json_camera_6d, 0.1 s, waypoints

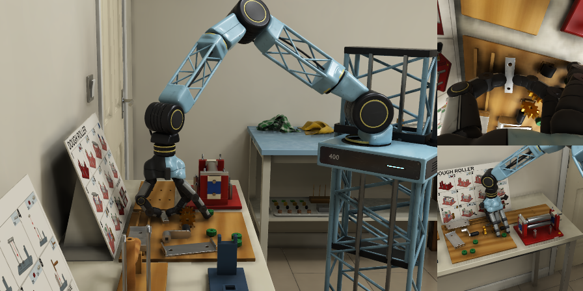R -153 196 1557, -3 98 21, 97 -3 24, 10, tips 0 -19 158, 30 115 165, 0 14 160, -30 116 164. Base. Camera 1404, 2 -98 -21
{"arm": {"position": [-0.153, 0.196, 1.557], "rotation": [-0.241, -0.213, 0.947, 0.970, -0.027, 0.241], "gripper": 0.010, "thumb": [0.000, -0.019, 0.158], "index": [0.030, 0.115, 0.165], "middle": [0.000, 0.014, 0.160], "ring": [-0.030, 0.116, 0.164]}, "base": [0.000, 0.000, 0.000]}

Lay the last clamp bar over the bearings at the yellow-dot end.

{"arm": {"position": [-0.153, 0.195, 1.557], "rotation": [-0.236, -0.208, 0.949, 0.972, -0.031, 0.234], "gripper": 0.000, "thumb": [0.000, -0.012, 0.155], "index": [0.030, 0.107, 0.170], "middle": [0.000, 0.004, 0.155], "ring": [-0.030, 0.108, 0.169]}, "base": [-0.001, 0.000, 0.000]}
